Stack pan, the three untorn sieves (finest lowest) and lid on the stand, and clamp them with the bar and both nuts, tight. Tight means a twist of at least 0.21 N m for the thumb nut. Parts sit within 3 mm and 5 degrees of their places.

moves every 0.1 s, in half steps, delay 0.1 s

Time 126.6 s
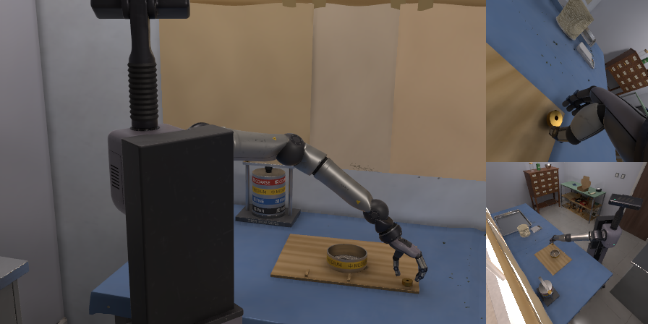C516 R616694633500600500593500463041t512513604i518566605m503566605r490566602e532609654

R497524500500500500500
hold
R496506499
hold
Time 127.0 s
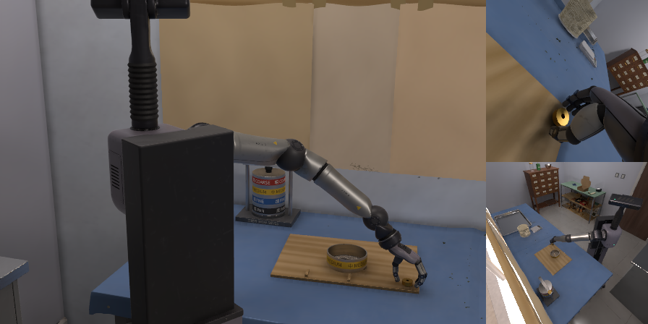C516 R616698633500600500593500463041t512513604i518566605m503566605r490566602e532612652

Rt501504500i500496500m500496500r500496500
Rt501505500m500495500r500495500
Ri500496500m500495500r500495500
Rt500504500i500496500m500495500r500495500
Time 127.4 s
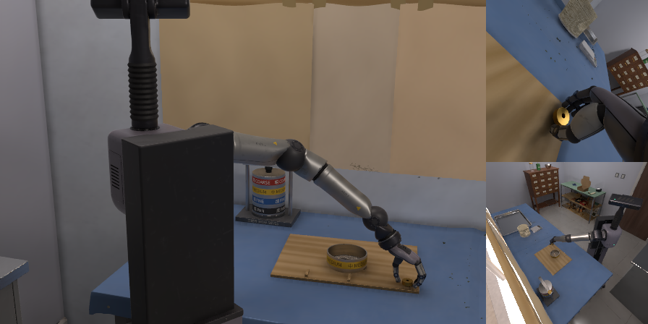C516 R616698633500600500593500463034t513516604i518562605m503562605r490562602e532612652

Ri500496500m500495500r500495500
Rt500503500i500496500m500495500r500495500
Rt500503500i500496500m500495500r500495500
Rt500503500i500496500m500495500r500495500
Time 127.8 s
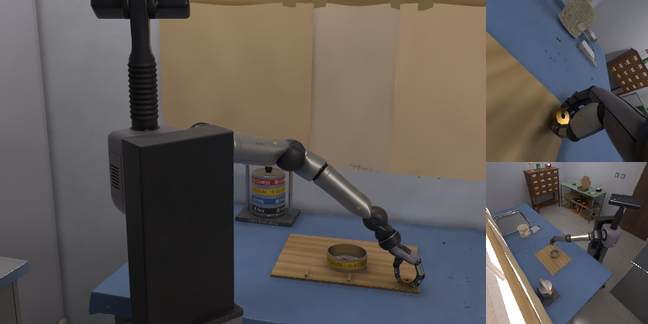C516 R616698633500600500593500463026t513519604i517558605m503557605r490556602e532612652

Rt500501500i501500500m500499500
Rt500507499i500498500m500499499
Rt501513497i500495498m500497498
Rt501514496i499494498
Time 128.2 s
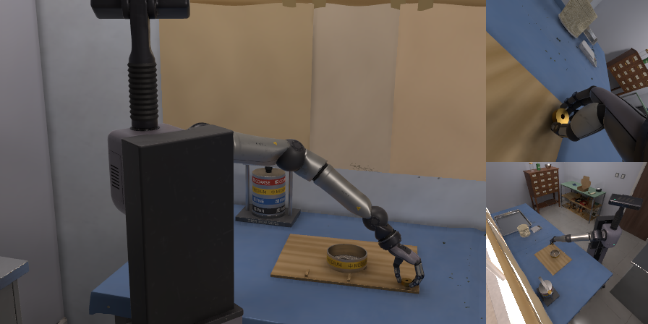C516 R616698633500600500593500463024t513520604i518557605m503556606r490552602e532612652

R498496499t501514497i499492498m500494498r500499500
R498486499t500508498i499494499r500498500
R498472499i500494499
R497458500
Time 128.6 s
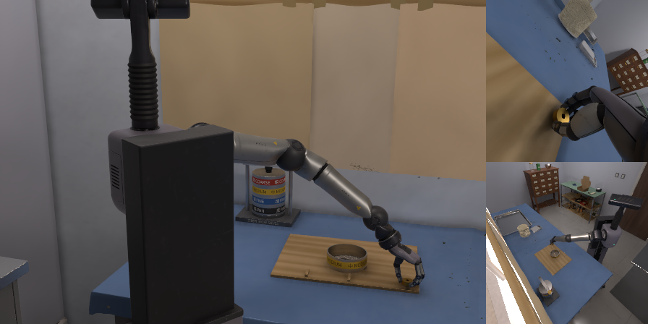C516 R616698633500600499593500463023t513521604i517557605m503556605r490551602e532612652

R496448502m501495499
R496450499
R496460499
R496476499
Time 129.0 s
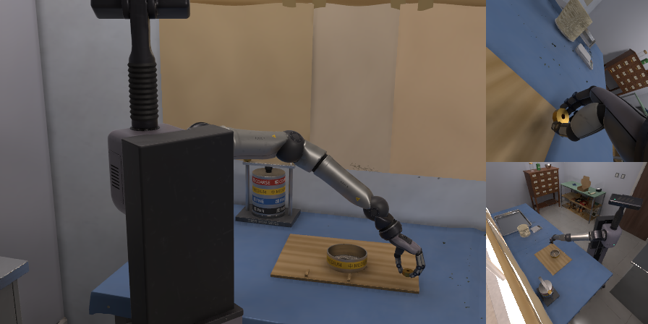C516 R616690633500600500593500463023t513521604i518556605m503556606r490550602e532607655

Rt500512498i499494499
R497494500t500513497
Rt500514497i500493498m500494498
hold
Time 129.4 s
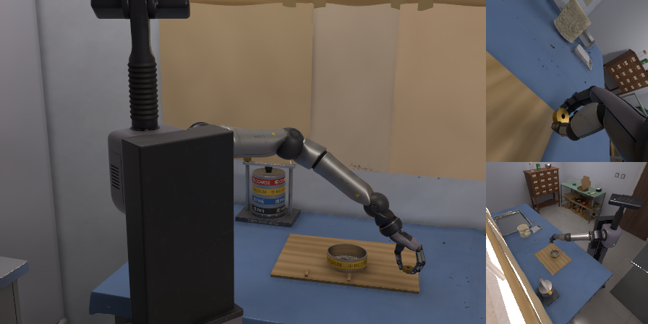C516 R616688633500600500593500463022t513521604i518557605m503556606r490550602e532605656

hold
R490492512500494500500
R481486528500488500500
R466476555500478500500
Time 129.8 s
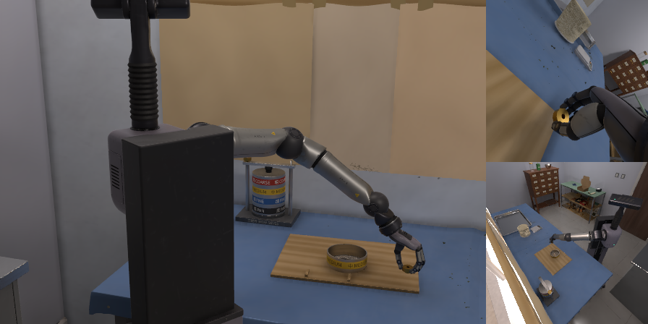C516 R615688634500600500593500464022t513521604i518556605m503556606r490550602e532604656

R456466575500470500500
R444460595500462500500
R438456605500456500500t500511497i499494498e465426541
R434454610500454500500t500509498i499496499m501495498e459426538
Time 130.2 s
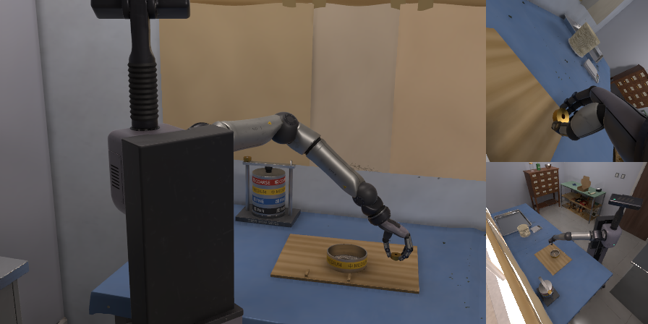C516 R607682649500600500599500484022t513521604i518556605m503556606r490550602e527592664

R433454611500452500500i499495499
R433454611500452500500t500511497m501494498
R433456611500452500500t500513497i500493499
R433456614500452500500i500493498
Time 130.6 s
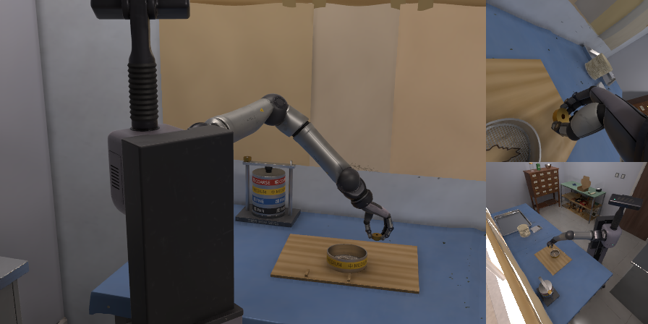C516 R598675665500600500600500508022t513521604i518556605m503556606r490550602e521583669

R433456614500452500500e453450520
R433454614499452502500m500493497
R434454612500452500500
R434454612500452500500
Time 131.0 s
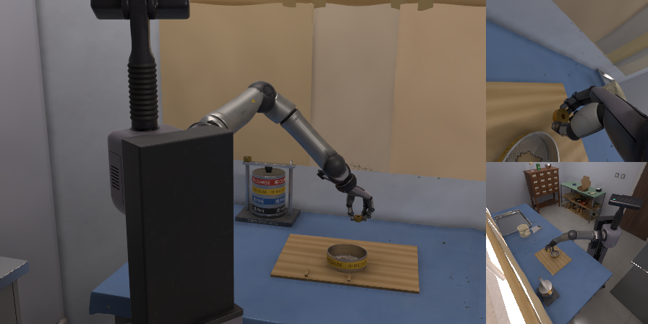C516 R586667687500600500592500538022t513521604i518556605m503556606r490550602e511573673

R436454611500452500500
R434454612500452500500
R434454612502452501500
R434454612502454501500
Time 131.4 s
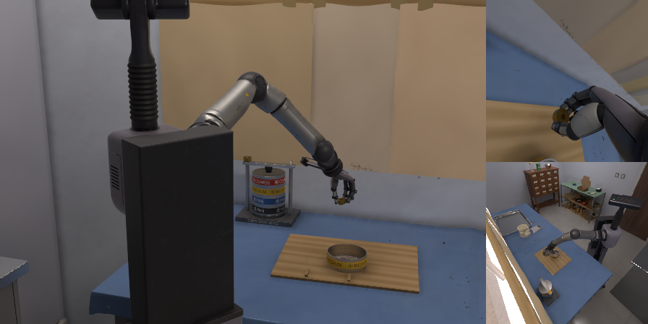C516 R576660706501600500578500562022t513521604i518556605m503556605r490550602e505567675

R436454611500454500500
R437454612500454500500e477492509
R436454614500452500500
R436454614502452501500
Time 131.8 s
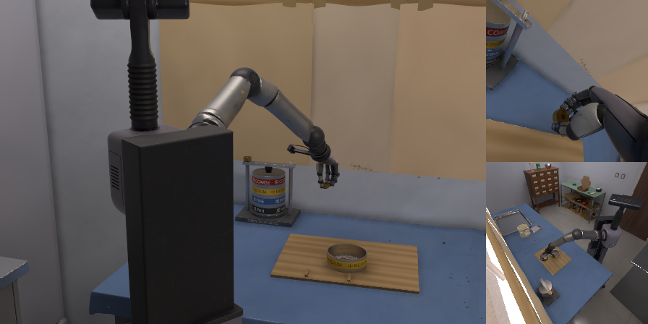C516 R567654723500600500562500579022t513521604i518556605m503556605r490550602e501566676

R436454611500452500500
R436452611500454500500
R436454611500454500500
R438456605502456501500
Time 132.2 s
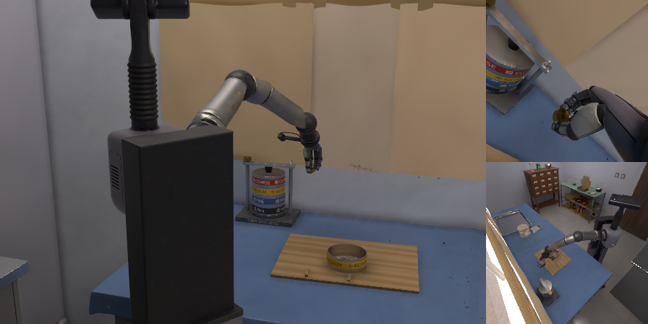C516 R556646742500600500538500593022t513521604i518556605m503556605r490550602e497567679

R443460599502460501500
R448462590502468501500t501514496m501494498
R452468583500476500500
R462486562500484500500
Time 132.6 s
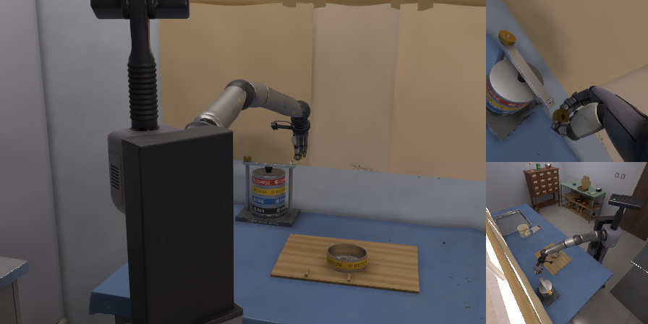C516 R546639761500600500515500599022t513521604i518556605m504556606r490550602e498577683

R473508540
R486520519
R493520508
R497512500503500500500
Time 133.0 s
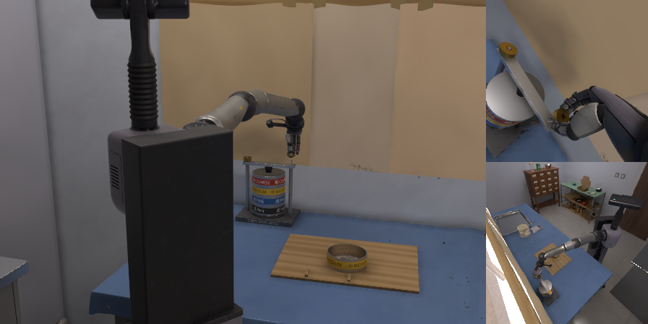C516 R543641766500600499511501599022t513521604i518556605m504556606r490550602e499584684

hold
hold
hold
hold
hold
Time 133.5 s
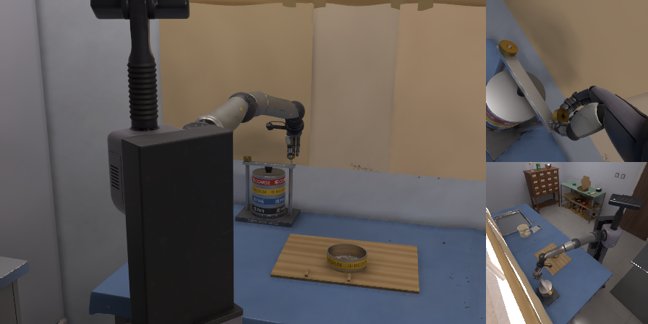C516 R543643766500600500511500599022t513521604i518556605m504556606r490550602e499584684

R500498494
hold
hold
R498496496
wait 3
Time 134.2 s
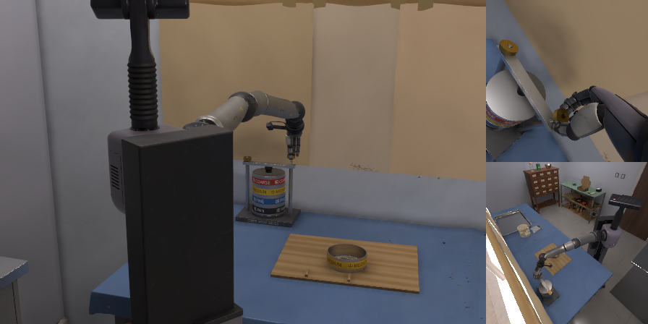C516 R543642766500600500511500599022t513521604i518556605m504556606r490550602e499584684

R498504496
R500508497
R500514497
R500514497
R497514497
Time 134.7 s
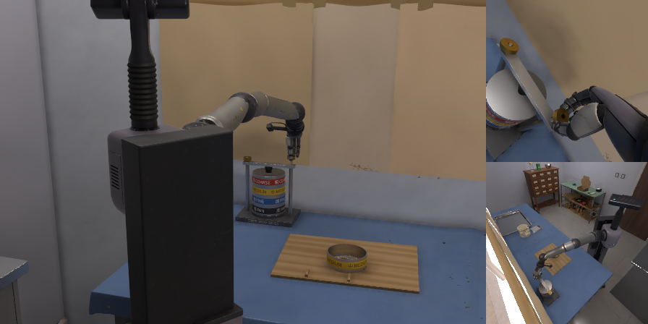C516 R543644766500600500511500599022t513521604i518556605m504556606r490550602e499585684

R497512497t500509498i499496499m500495498
hold
hold
hold
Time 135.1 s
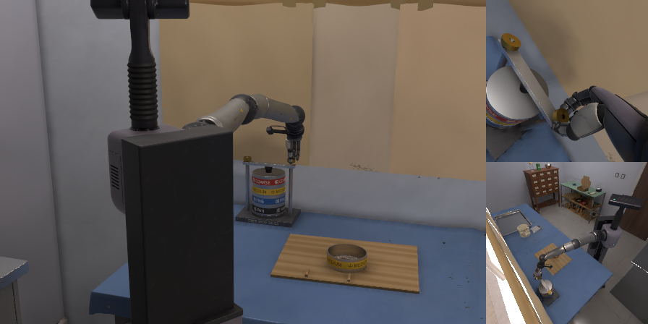C516 R543646766500600500511500599023t513521604i518556605m503556606r490550602e499586684

hold
R497498497500514500500
R497498497500534500500e464492514
R497498497500558500500
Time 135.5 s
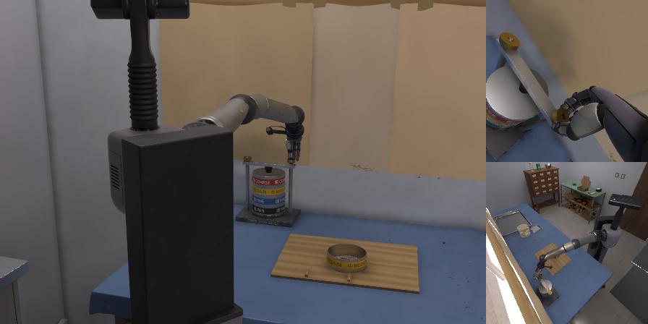C516 R543647766500600500515500599023t513521604i518557605m503556606r490550602e499586684

R500498497500572500500t500507498i500497499m500496498
R500496497501558498500t500502500i500499500m500498500
R500496497501534498500t500499500i500501500m500501500r500501500
Rt501498500i500502500m500502500r500503500
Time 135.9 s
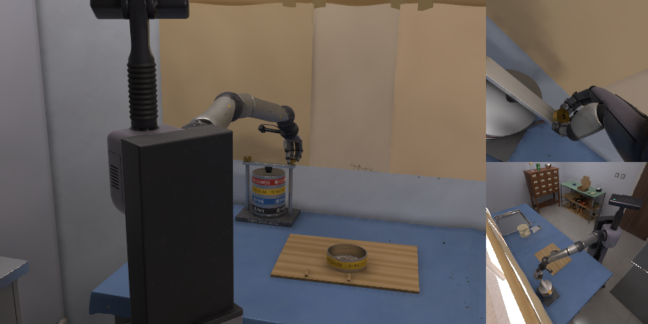C516 R543646766500600500549500587025t512520605i518557605m503557606r490550602e488585688

Rt501497500i500503500m500503500r500504500
hold
Rm500502500r500503500
Rr500507500
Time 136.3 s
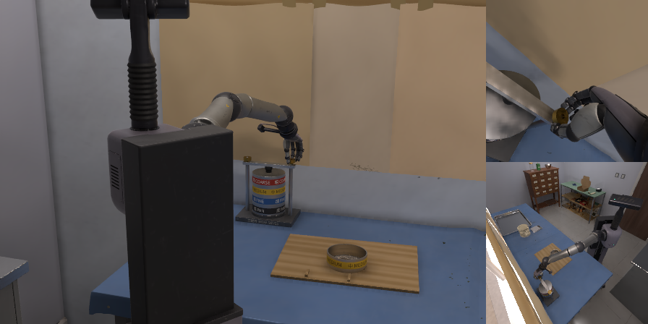C516 R543646766500600501550499586030t513518604i518560605m503560606r490555602e488585688

R501498496t500501500r500506500
R516500485
R532502478499500502500
R540500484
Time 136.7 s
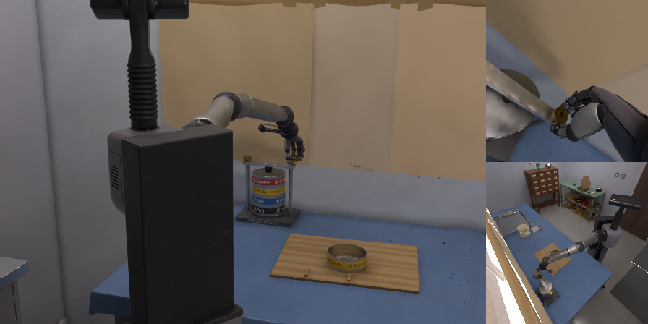C516 R546647764500600500550500586030t513518604i518560605m503561606r490560602e489585688

R533498502m500499499
R500498516
R462498528
R435498539
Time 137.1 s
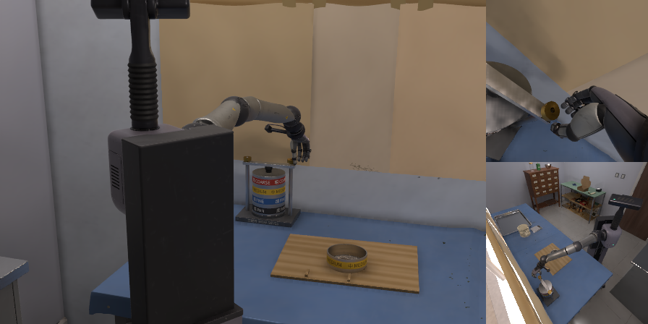C516 R549647765499600500550501586029t513518604i518560605m503560605r490560602e493588687

R425498541
R428498519t505504500
R444500488t505507499e434462506
R489498461t501502500
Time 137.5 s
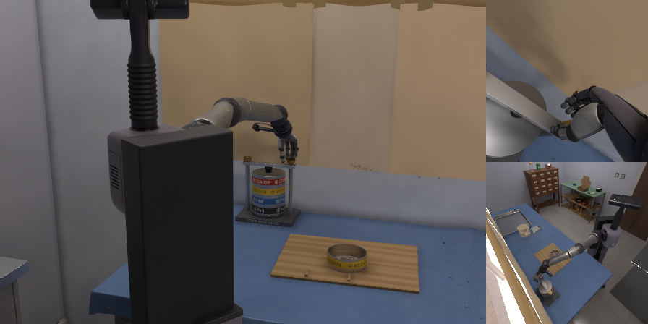C516 R538647770500600500550501586030t512517605i518560605m503560605r490560602e488589689

R535496451
R566496446
R580500448r499494499
R572500472
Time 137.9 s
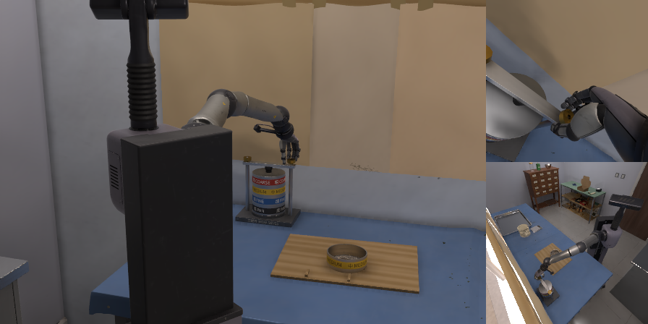C516 R542647765499600500550500587032t513519605i518562605m504565606r490562602e485583688

R550500506498502499500i499495500r500499500
R505496531
R463500539
R436498543
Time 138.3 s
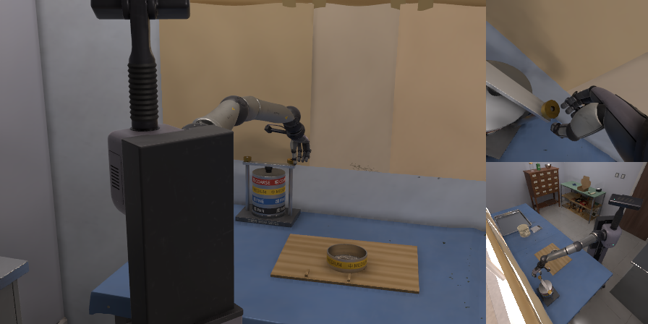C516 R549647765500600499551501586029t513518605i518560606m503560605r489560602e493588687

R426498539
R428496519
R444500488t505507499
R490498462t501502500e463456500
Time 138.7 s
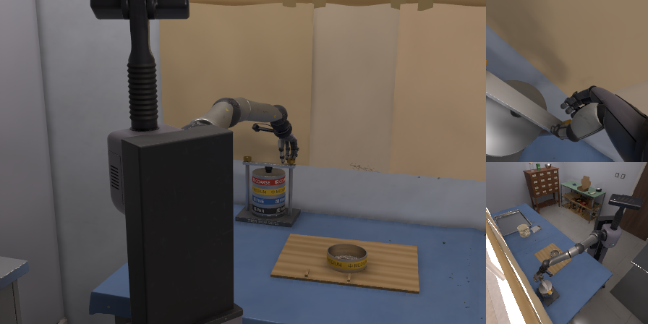C516 R538647770500600499551500586030t512517605i518560606m503560605r490560602e488589689

R533496452
R566496446
R578500446
R572500472r500496499
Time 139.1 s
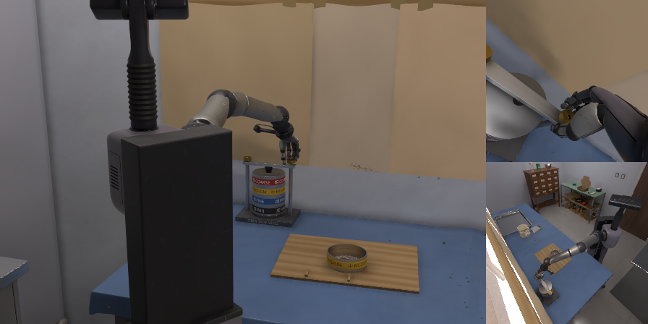C516 R543647764500600500550500587033t513519605i519564606m503563605r490561602e486582688

R551500505i499495499r500499500
R507498532
R464500538
R436498543
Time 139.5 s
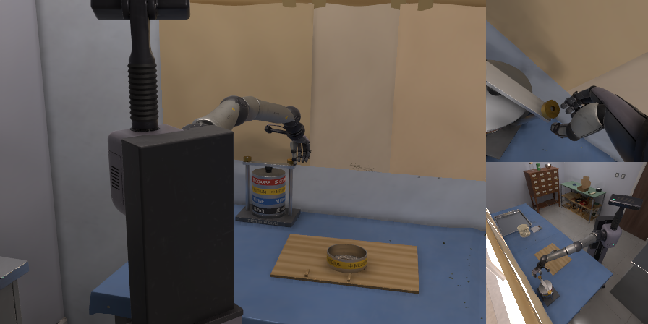C516 R548647766500600499551501586029t512518605i518560605m503560605r490560602e492589687

R425496541i500501500
R428496519
R444500488t505507499
R490500462t502502499e463454500
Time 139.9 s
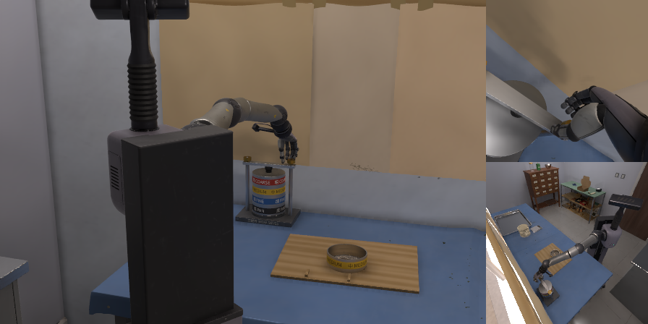C516 R538647770500600500551500586030t512517605i518560605m503560605r490560602e488590689

R533496452t500501500e502470494
R566496446t499499500
R577498442
R559500450r500496499
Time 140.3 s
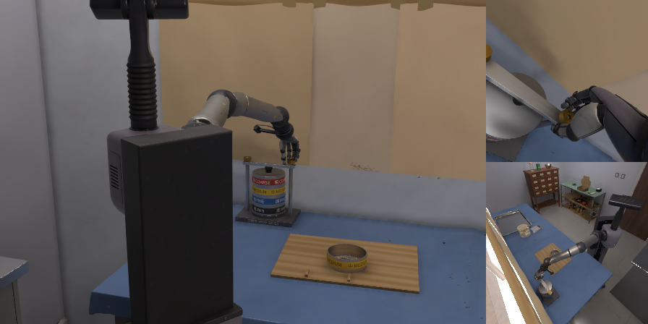C516 R543647764500600500550500587033t513518604i519565606m503563605r490561602e486582688

Ri499495499r500499500
Ri499493499
Ri500498500
hold
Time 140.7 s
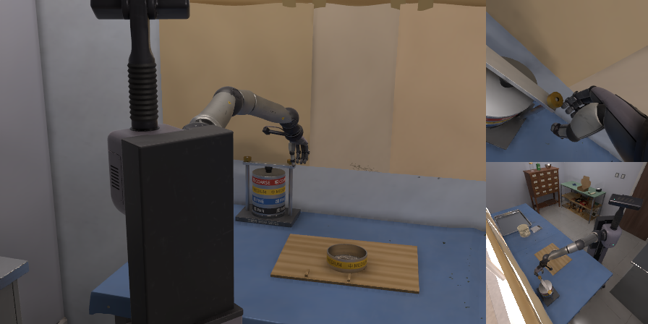C516 R548647759500600500550500586029t512518604i518560605m503560605r490560602e489581687

hold
hold
R511496518
R518496537
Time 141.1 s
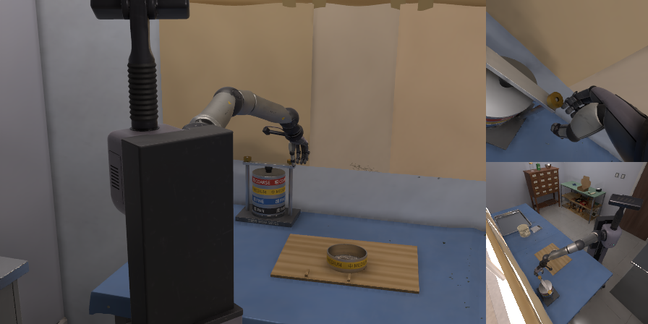C516 R548647760500600500551500586029t512518604i518560605m503560605r490560602e489582687

R496498544
R463500542
R435498541
R423496539
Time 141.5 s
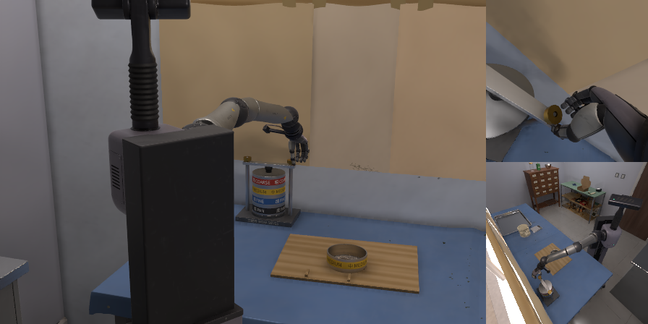C516 R547648767500600499551501586031t509516604i518560605m503560605r490560602e492589687

R426496518t506505500
R444500488t506507500
R490500462t502503500
R533496452t500501500e502470494
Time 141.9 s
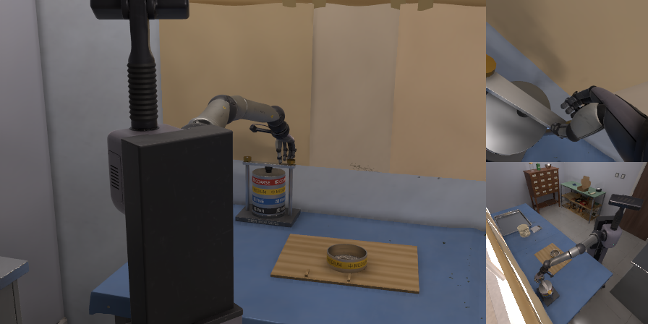C516 R536648768500600500550500586028t514519604i518560605m503560605r490561603e483585689

R564498447t499499500
R578500446r499495499
R569500472r500496499
R551498505r500499500
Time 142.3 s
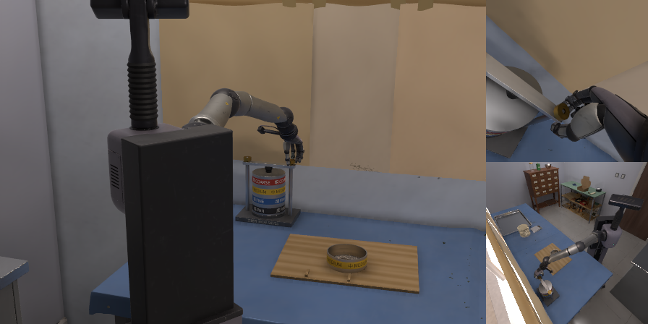C516 R547648762500600500550500586031t513518604i518563606m503561605r490560602e489583687

R505496531
R466500539r500501500
R436500543
R426498539
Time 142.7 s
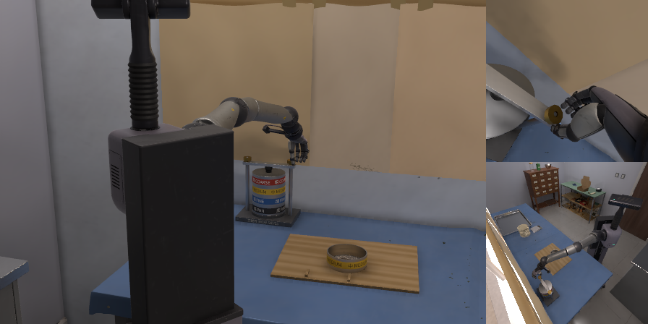C516 R547648767500600499551501586031t510516604i518560605m503560605r490560602e492589687

R428496519t505504500
R444498488t505507500
R490498462t501503500
R533496452t500501500e504468493
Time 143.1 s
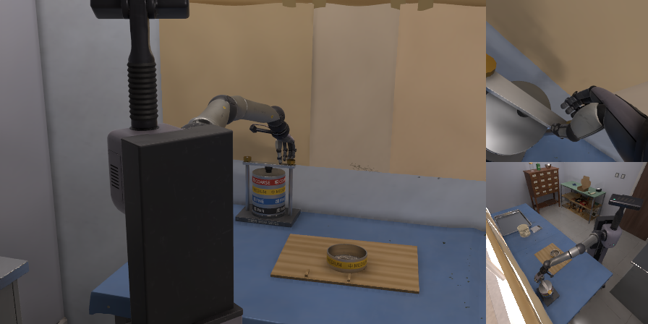C516 R536648769500600500551500586029t513519605i518560605m503560605r490561602e485587689

R566498446e532484491
R578500446r499494499
R572500472
R551498505r500499500
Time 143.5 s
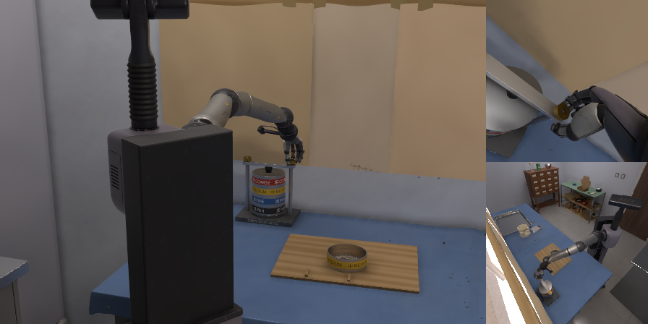C516 R547648762500600500550500586030t513519604i518563606m503561605r489560602e489583687

R505498531
R463500539
R436500543
R425496541
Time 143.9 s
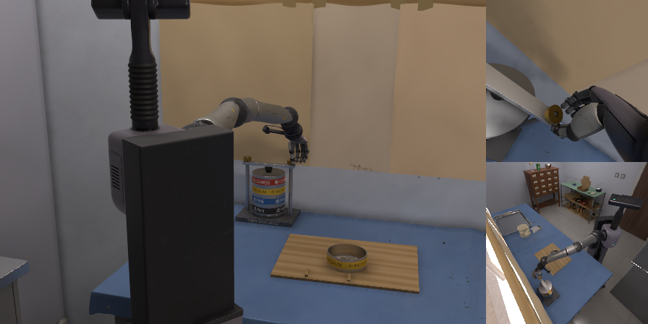C516 R547648767500600499551501586030t509517605i518560605m503560605r490560602e492589687

R428496519t506504500
R445498490t506507500
R490500462t502502500
R535496451t500501500
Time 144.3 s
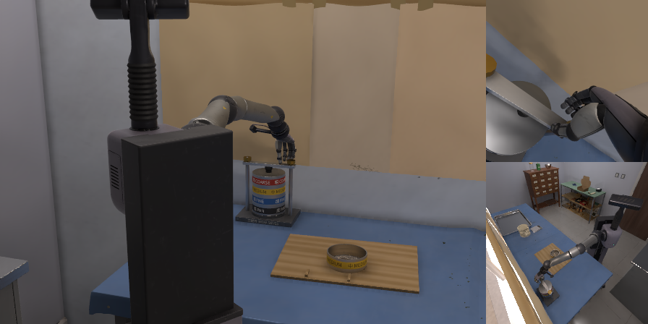C516 R536648769500600500551500586028t514519605i518560605m503560605r490560602e485587689

R566498446t499499500
R578500446
R570500474r500496499
R550498506r500499500
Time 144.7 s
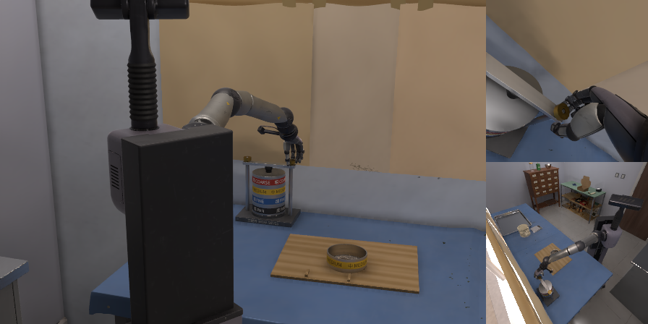C516 R545648763500600500550500587032t513518605i519565606m503561605r490561602e487582687

R505496531
R464500538
R436500543
R426498539
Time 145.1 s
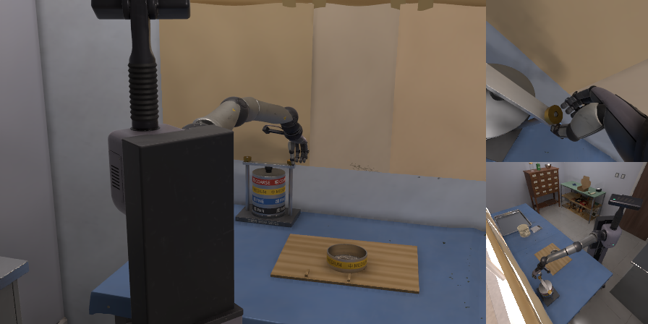C516 R547648767500600499551501586031t510516605i518560605m503560605r490560602e493588687

R428496519t505504500e447494512
R445500487t505507499e437462509
R490498462t501503500
R535494451t500501500
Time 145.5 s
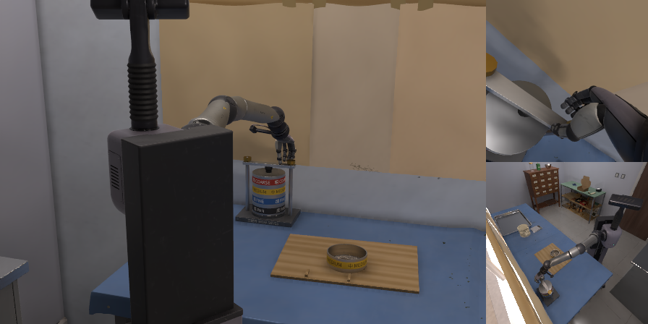C516 R536648768500600500550500586028t513519604i518560605m503560605r490561603e483585689

R567496447
R577500442
R558500452t500499500r500496499
R532500467
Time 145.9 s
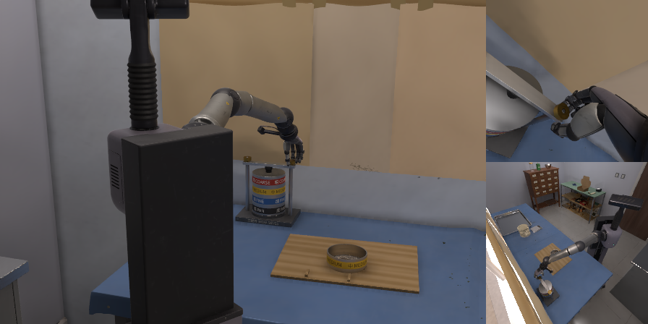C516 R545648762500600500550500587032t513519605i519566606m503561605r490561602e487582687

Ri499493499r499500500
Ri499499500r500501500
hold
Ri500501500
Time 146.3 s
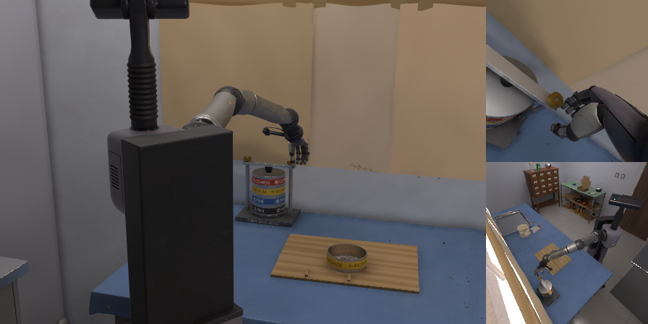C516 R548648760500600500551500586029t513518605i517560605m503560605r489561602e489580686

hold
R502496501
R510496519
R517498536
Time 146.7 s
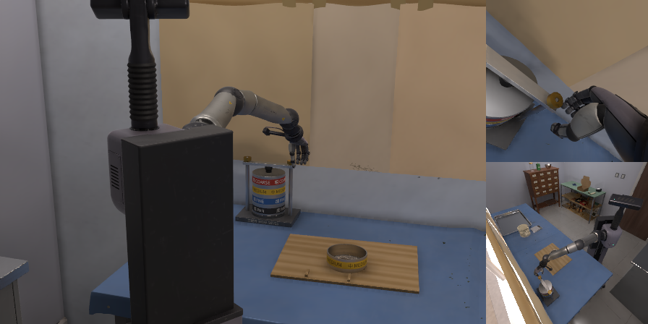C516 R548648760500600500551500586029t513518605i518560605m503560605r490561602e490582687

R495500543
R463500539
R435496541
R425496541t501501500
